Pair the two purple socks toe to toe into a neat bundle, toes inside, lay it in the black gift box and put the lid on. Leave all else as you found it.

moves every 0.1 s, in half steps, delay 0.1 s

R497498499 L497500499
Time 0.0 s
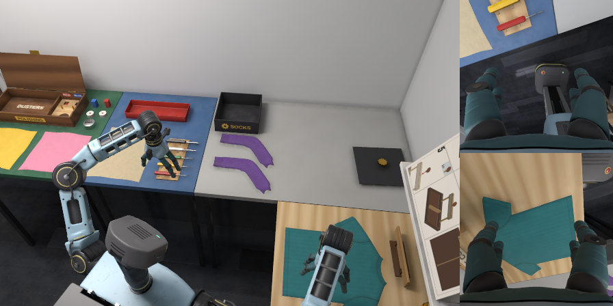C548 R568780375500600500410500543112t519434631i519566631m481566631r481434631e530739310 L429767479500600500590500456112t519566631i519434631m481434631r481566631e367731439

R497494499 L497496499
R497484499e501486502 L497484499e501486502
R497468499e501470502 L497468499e501470502
R499452498e501454502 L497452499e502454499
R499438498e499446503 L497440499e504446500
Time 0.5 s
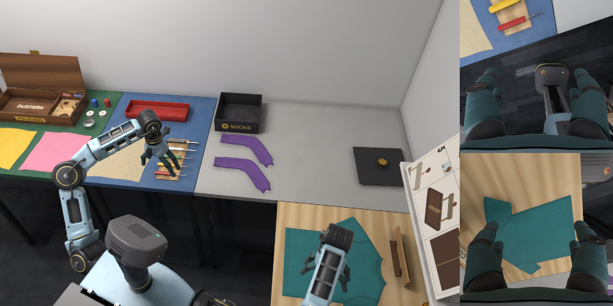C548 R568778375500600500410500543112t519434631i519566631m481566631r481434631e530737310 L429765479500600500590500456112t519566631i519434631m481434631r481566631e367729439

R497436499e499442503 L497436499e504444500
R497436499e499442503 L499436498e503444501
R497442499e501444502 L499442498e503444501
R497442499e501444502 L497444499e502444499
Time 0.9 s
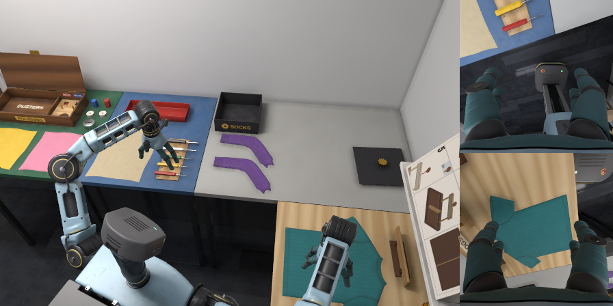C548 R568768375500600500410500543112t519434631i519566631m481566631r481434631e530728311 L429755479500600500590500457112t519566631i519434631m481434631r481566631e367720439

R497444499e501446502 L497446499e500446500
R497444499e501446502 L497446499e500446500
R497446499e500446500 L497446499e501446502
R499446498e500444500 L497446499e501446502
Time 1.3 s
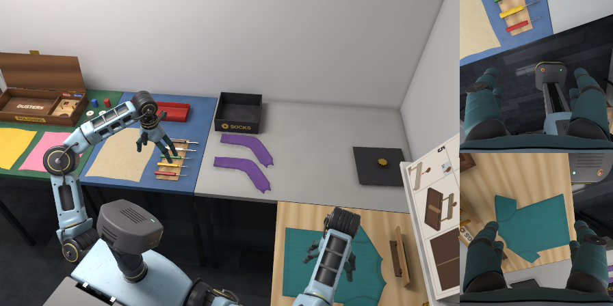C548 R568759375500600500410500543112t519434631i519566631m481566631r481434631e530719311 L429746479500600500590500457112t519566631i519434631m481434631r481566631e367711439

R499448498e500446500 L496448497e498446501
R497454499e502448499 L496456497e496448502
R497468499e502462499 L497470499e496462502
R497484499
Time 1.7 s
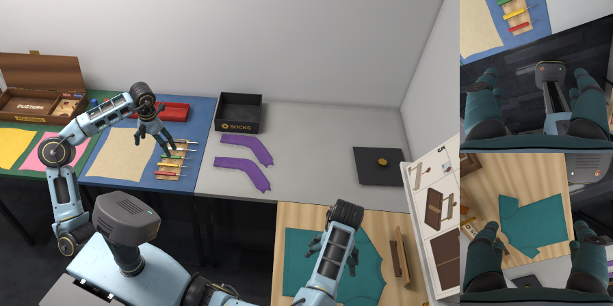C548 R568750375500600500410500543112t519434631i519566631m481566631r481434631e530710311 L429737479500600500590500456112t519566631i519434631m481434631r481566631e367702439

L497494499
hold
hold
B502499501
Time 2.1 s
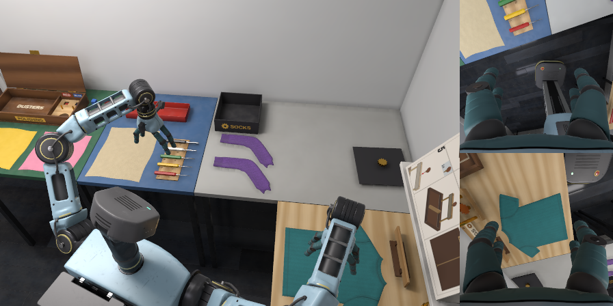C548 R568749375500600500410500543112t519434631i519566631m481566631r481434631e530707310 L429736479499600500590500456112t519566631i519434631m481434631r481566631e367699439

B508498504
B516496508
B525493513
B533490517
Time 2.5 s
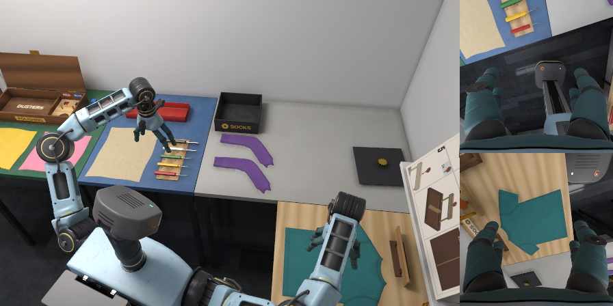C548 R570748381500600500409500542112t519434631i519566631m481566631r481434631e533707314 L430735482500600500591500458112t519566631i519434631m481434631r481566631e368699441

B540489520
B546487523
B551486526
R497498499 B555485528
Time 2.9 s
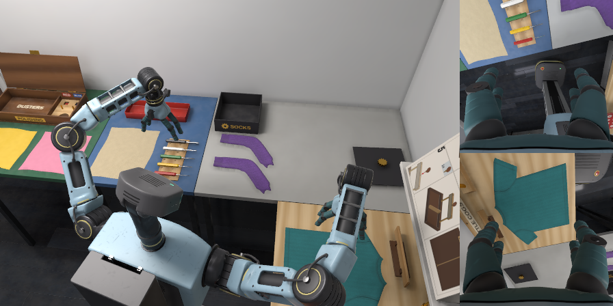C548 R581748405500600500407500536112t519434631i519566631m481566631r481434631e546707334 L434735497500600500593500464112t519566631i519434631m481434631r481566631e374699451

B558485529
B560484530
B560484531
B558485530
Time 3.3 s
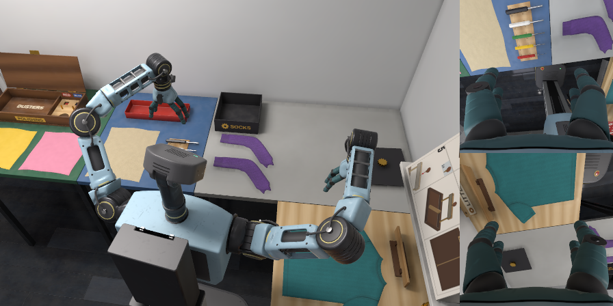C548 R593749439500600500404500527112t519434631i519566631m481566631r481434631e564707365 L438736518500600500596500472112t519566631i519434631m481434631r481566631e382699466

B555485528
B552486526
B548487525
B542489522
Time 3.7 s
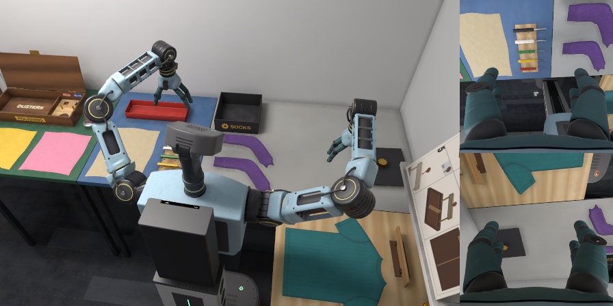C548 R600749472500600500402500519112t519434631i519566631m481566631r481434631e578707396 L440735538500600500598500481112t519566631i519434631m481434631r481566631e388699481

B534490518
B527492513
B519494509
B510497505
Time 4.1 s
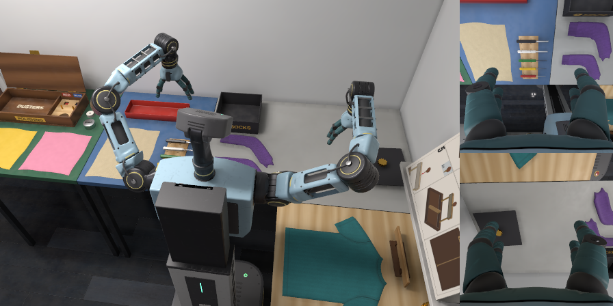C548 R604749492500600500401500514112t519434631i519566631m481566631r481434631e586707417 L440736549500600500599500486112t519566631i519434631m481434631r481566631e392699491

hold
hold
B494503497
B489505494
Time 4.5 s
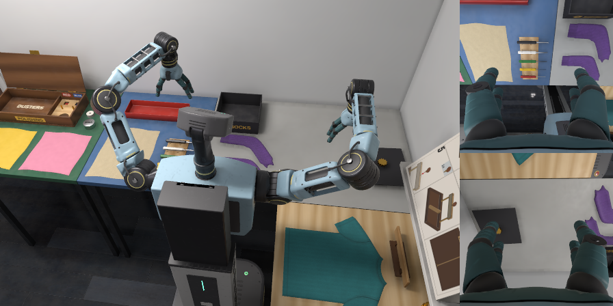C548 R604748493500600500401500514112t519434631i519566631m481566631r481434631e587707420 L440735550500600500599500486112t519566631i519434631m481434631r481566631e392699492

hold
hold
hold
hold
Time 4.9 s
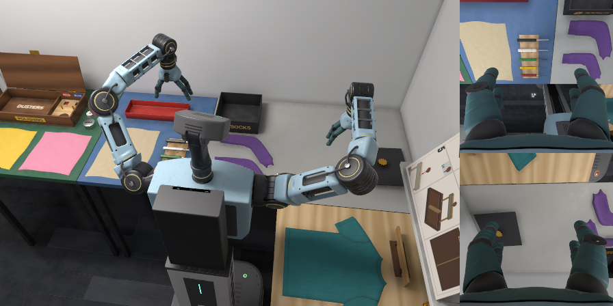C548 R603748489500600500401500515112t519434631i519566631m481566631r481434631e586707416 L439735547500600500599500485112t519566631i519434631m481434631r481566631e392699491

hold
hold
hold
hold
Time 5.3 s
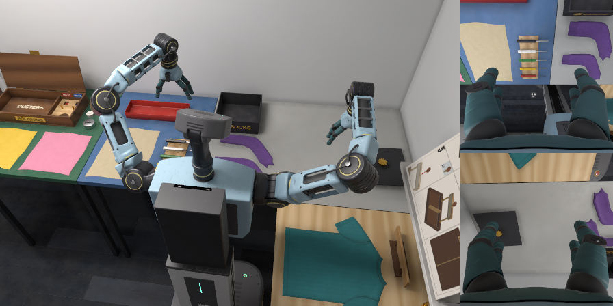C548 R603748490500600500401500515112t519434631i519566631m481566631r481434631e586707417 L440735548500600500599500485112t519566631i519434631m481434631r481566631e392699491

hold
hold
hold
hold
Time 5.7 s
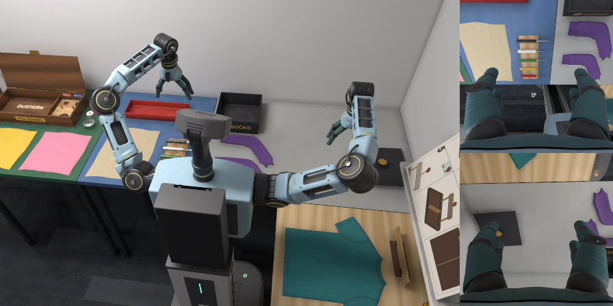C548 R603748490500600500401500515112t519434631i519566631m481566631r481434631e586707417 L440736548500600500599500485112t519566631i519434631m481434631r481566631e392699491

hold
hold
hold
B499500500
B497501499
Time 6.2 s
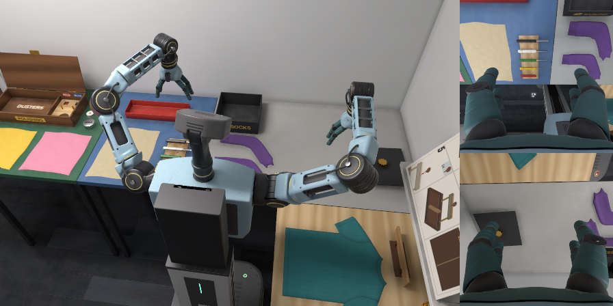C548 R603748490500600500401500515112t519434631i519566631m481566631r481434631e586707417 L440735548500600500599500485112t519566631i519434631m481434631r481566631e392699491

B495502497
B495502497
B500500500
R500502500
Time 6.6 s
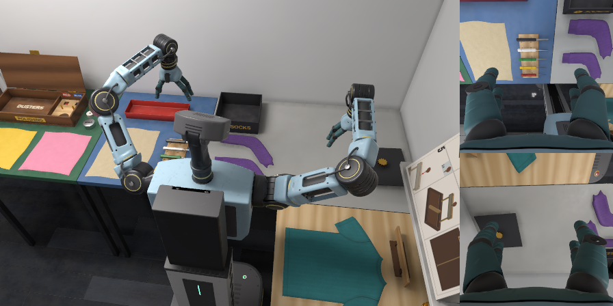C548 R602748487500600500401500515112t519434631i519566631m481566631r481434631e585707414 L439735546500600500599500485112t519566631i519434631m481434631r481566631e391699490

R506514503500496504500
R512532498503490510500
R513552491507484514500e534552491
R513580495508474520500e548580493
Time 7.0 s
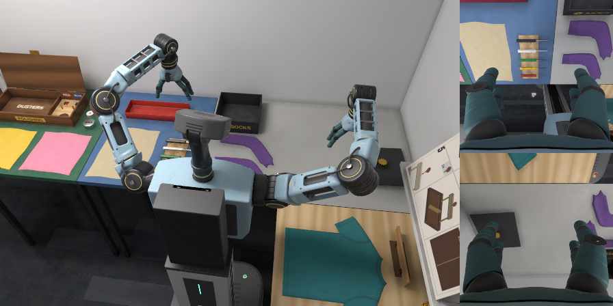C548 R604752489497600501401497512112t519434631i519566631m481566631r481434631e586708415 L440736548500600500599500485112t519566631i519434631m481434631r481566631e392699490

R506610512510462524500e558604504
R490634532512448528500e561622522
R461652554513434529500e558638542
R425658577514420527500e551646568
